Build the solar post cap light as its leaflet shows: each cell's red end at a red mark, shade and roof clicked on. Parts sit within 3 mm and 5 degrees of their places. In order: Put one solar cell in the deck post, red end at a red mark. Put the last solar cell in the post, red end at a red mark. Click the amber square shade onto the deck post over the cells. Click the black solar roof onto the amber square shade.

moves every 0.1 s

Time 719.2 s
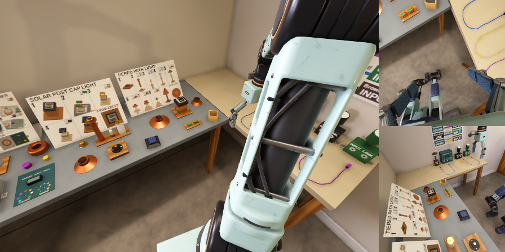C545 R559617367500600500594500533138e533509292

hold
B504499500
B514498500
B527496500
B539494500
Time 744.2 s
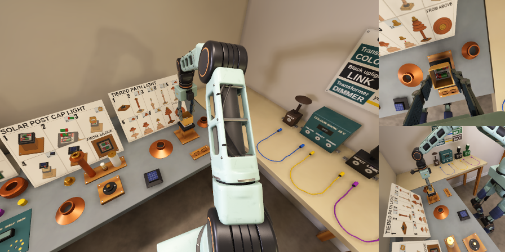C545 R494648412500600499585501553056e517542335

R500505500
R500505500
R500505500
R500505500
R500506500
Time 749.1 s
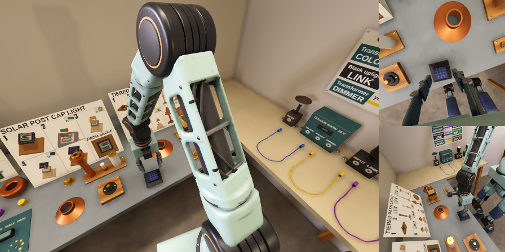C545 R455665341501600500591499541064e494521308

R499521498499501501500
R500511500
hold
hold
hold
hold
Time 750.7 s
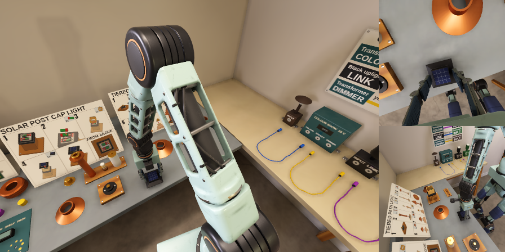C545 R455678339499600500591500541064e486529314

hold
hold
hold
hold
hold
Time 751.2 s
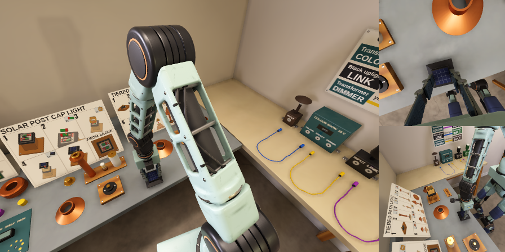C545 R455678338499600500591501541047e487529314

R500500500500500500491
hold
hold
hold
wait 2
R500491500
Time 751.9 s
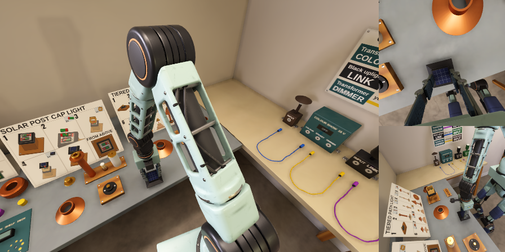C545 R455678338499600500591501541047e487529314

R500481500
R500469500
R501460500500499499500
R502452503499498499500
R505450508
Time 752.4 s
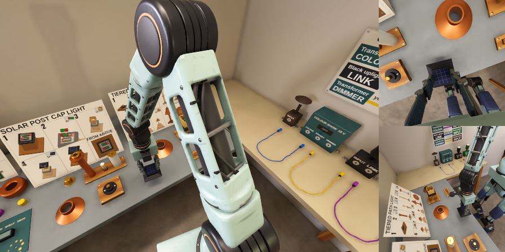C545 R455660339499600501591500542047e496519305

R511456521500498500500
R518467534500498500500
R523480543499498500500
R525489547500498500500
R526492548500498499500
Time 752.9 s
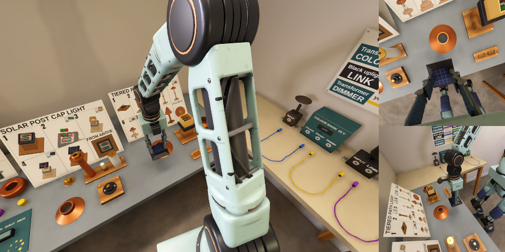C545 R465644357499600499589501545047e506516305

R526492549501498499500
R526492549501498500500
R526492547501498500500
R527492548501497499500
R526493548
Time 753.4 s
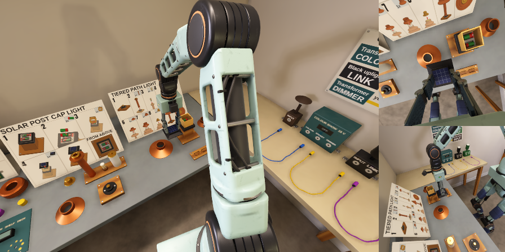C545 R478640384500600500587501549047e512523317

R526492549501498500500
R525493548501498500500
R524495544501498500500
R520499538
R514505526501499500500
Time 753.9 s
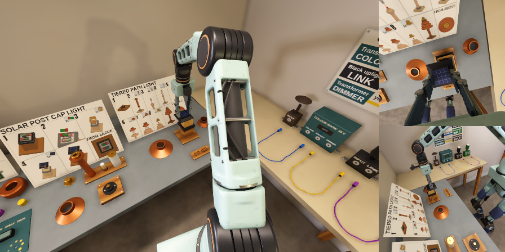C545 R491637408499600499585501552047e516535330

R508509515
R503508506
R500504502
hold
hold
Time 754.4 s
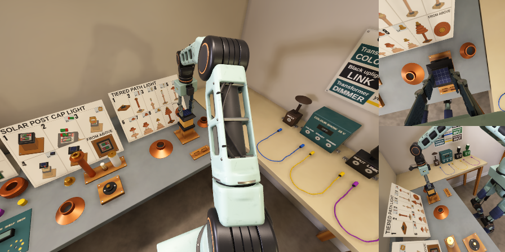C545 R494640413500600500585500553047e516538333

hold
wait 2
R500501500
R500503499
R500504499
R500505500e505501501
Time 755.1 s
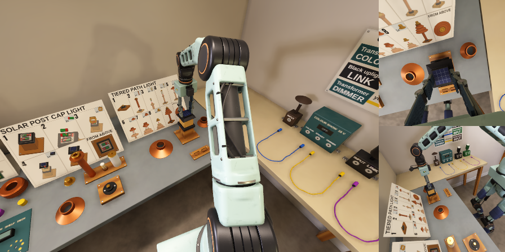C545 R493641412500600500585500553047e517539333

R500506500e505502502
R501506500e502502501
R500504500e500501500
hold
R500501500500499500500
hold
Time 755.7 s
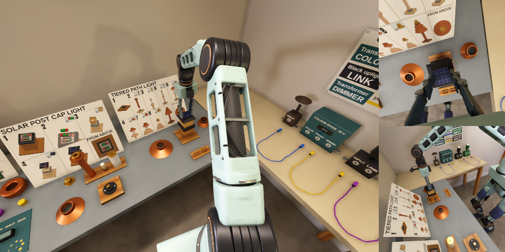C545 R493644413499600500585500553047e518540334

R500501500500500500500
R500504500
R500508500
R500513500
R500518500
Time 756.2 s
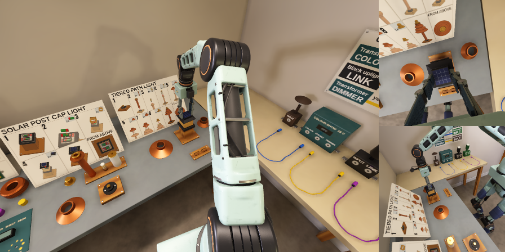C545 R493644413499600501585500553047e518540335

R500521500
R500522500
R500523500
hold
hold
R500513499
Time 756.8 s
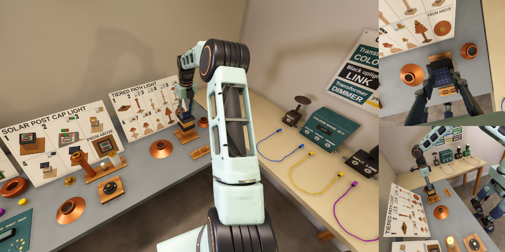C545 R493644414499600501585501553047e517541336

R500504499
R500500499
R500499499
R500498500
hold
hold
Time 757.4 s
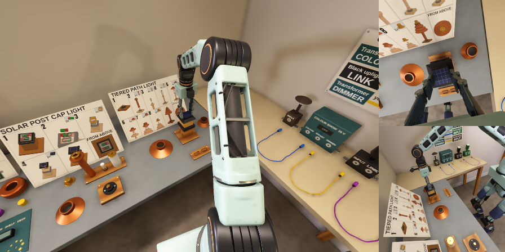C545 R494644412499600501585501553047e518539334

R500498499500500499513
hold
hold
hold
R500498501500500500503
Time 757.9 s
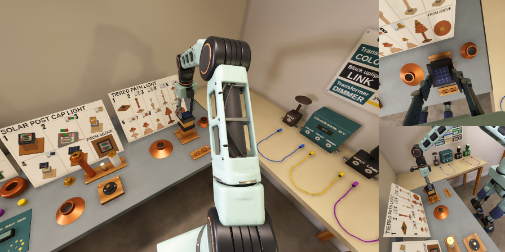C545 R494643412499600501585500553062e518539334

R500492500
R500483500500500500512
R500476500
R500473500500500500519
R500473500
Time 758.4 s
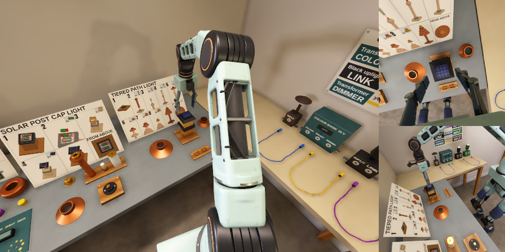C545 R494632413499600501585500553086e518536331

R500478500499500500520
R500482500
R500489500
R500495499
hold
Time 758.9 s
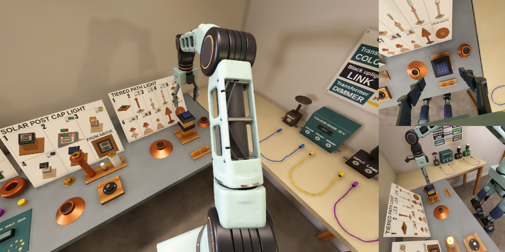C545 R494625412499600500585500553100e518534330

hold
hold
hold
hold
hold
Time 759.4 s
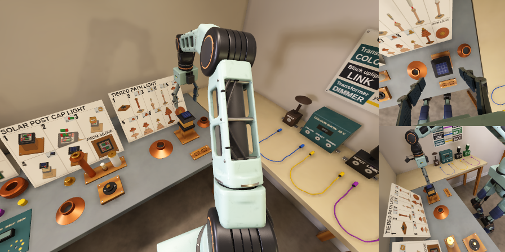C545 R494625412499600500585500553100e518534330

hold
hold
hold
hold
hold
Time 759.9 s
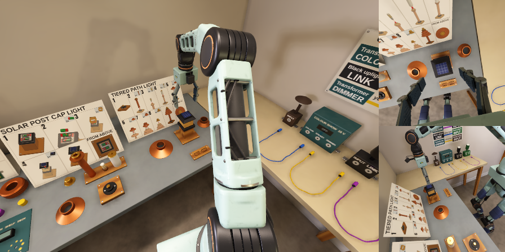C545 R494625412499600500585500553100e518534330

done
